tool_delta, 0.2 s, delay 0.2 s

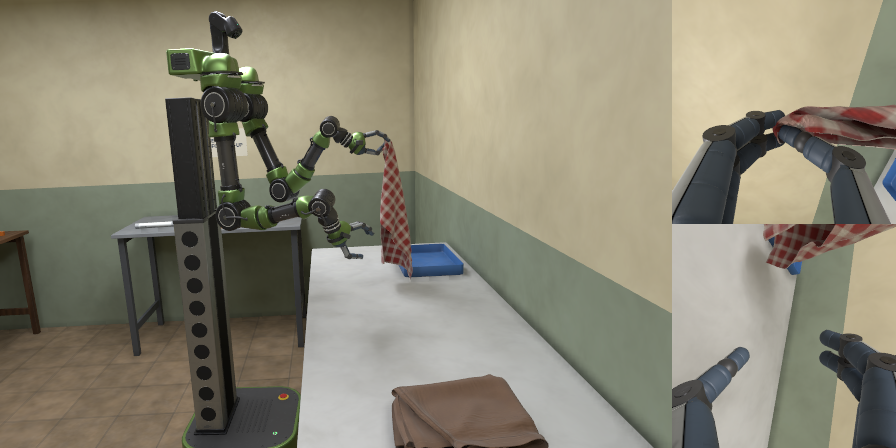R 80 434 1670, 73 47 49, 39 -88 26, 71, tips 0 -44 146, 12 44 146, -12 44 146. L 198 100 1986, 100 0 3, 0 100 0, 0, tips 0 3 140, 12 -7 144, -12 -5 144. Base. Camera 709, -1 21 98, 100 4 0

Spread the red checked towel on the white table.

R500500500500500500499t500500500i500500500m500500500 L500500500t500484491i500516492m500514493 B500500500
